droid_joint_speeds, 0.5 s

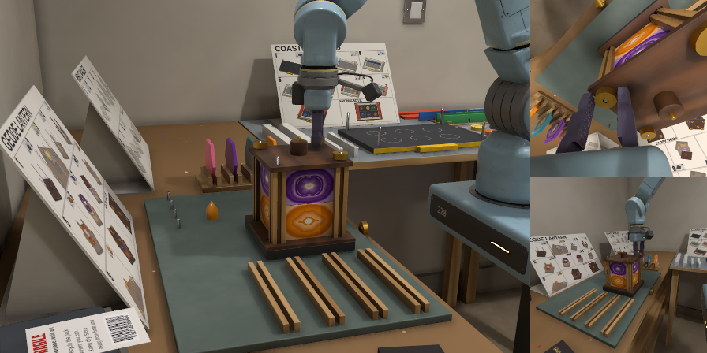R joints -5 18 -9 121 -8 47 5, 462 -18 180, 0 0 -100, 41 91 0, 30. Torso joints 530. Base. Camera 806 905 406, -25 -92 -29, -97 26 0

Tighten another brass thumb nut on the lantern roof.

[0.40, -0.06, 0.46, 0.09, -0.21, -0.04, -1.83, 0.59, 0.000, 0.000, 0.000, 0.000]
